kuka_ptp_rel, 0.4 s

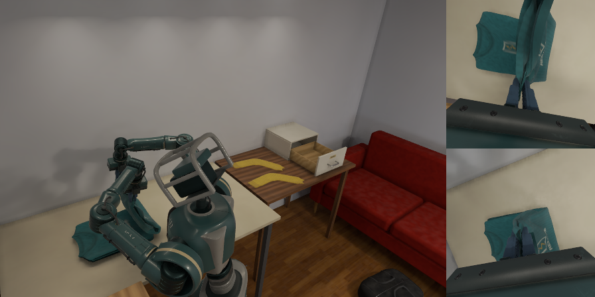R joints 119 46 -114 80 -82 83 76, 570 -327 1063, 23 -11 -97, -69 -71 -8, 8. L joints 106 -13 -86 73 -88 87 43, 417 -183 1061, 23 -12 -97, -69 -72 -7, 9. Torso joints 372. Base. Camera -226 843 1944, 19 -87 -46, -97 -24 5

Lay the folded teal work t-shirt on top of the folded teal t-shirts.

R: PTP_REL {A1 -1.09, A2 -0.54, A3 0.32, A4 -0.53, A5 -0.05, A6 -1.65, A7 0.46}
R: GRIP(5.0)
L: PTP_REL {A1 -0.32, A2 0.51, A3 -1.13, A4 0.42, A5 -0.81, A6 -0.17, A7 -0.47}
L: GRIP(4.7)
